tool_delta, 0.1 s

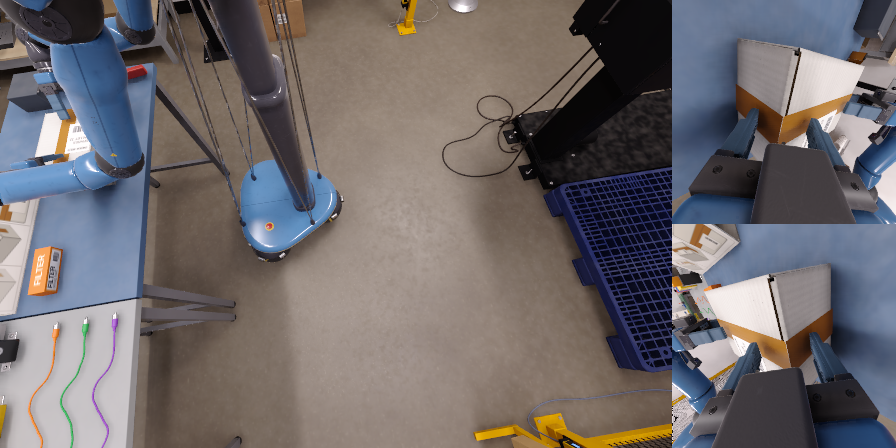R -915 737 661, 10 71 -70, -10 70 70, 71. L -880 738 450, -11 71 69, -11 -70 71, 70. Base. Camera 1692, -3 94 33, 100 4 0

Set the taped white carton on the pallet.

R501498503501500500499 L501502502499500500499 B500500500
